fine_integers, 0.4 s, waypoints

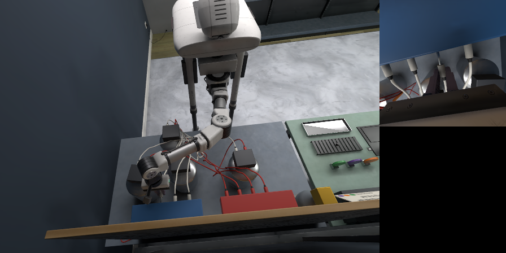R 810 -347 1077, 18 -1 -98, -1 -100 1, 15. Base. Camera 1007 -155 1910, -54 -3 -84, 8 99 -9
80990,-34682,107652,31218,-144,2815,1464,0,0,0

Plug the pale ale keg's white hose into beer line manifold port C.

81349,-34604,107718,31237,-3,2929,5,-8,-3,0
